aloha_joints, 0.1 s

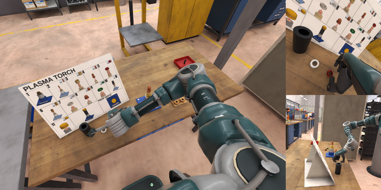R joints 69 31 -111 116 20 -78 104, 446 -12 23, 0 0 -100, 100 0 0, 21, tips 16 22 106, 17 72 107, 6 44 74, -10 40 66, -22 39 60. Torso joints 766. Base. Head -24 53. Camera 122 -33 659, 55 -24 -80, -40 -92 0
[1.201, 0.542, -1.932, 2.017, 0.349, -1.354, 1.819, 0.21, 0.016, 0.022, 0.106, 0.017, 0.072, 0.107, 0.006, 0.044, 0.074, -0.010, 0.040, 0.066, -0.022, 0.039, 0.060, 0.766, 0.000, 0.000, 0.000, -0.413, 0.918]

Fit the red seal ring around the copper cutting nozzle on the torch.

[1.171, 0.540, -1.948, 1.986, 0.313, -1.328, 1.830, 0.22, 0.016, 0.022, 0.106, 0.017, 0.072, 0.107, 0.006, 0.044, 0.074, -0.010, 0.040, 0.066, -0.022, 0.039, 0.060, 0.765, 0.000, 0.000, 0.000, -0.413, 0.917]
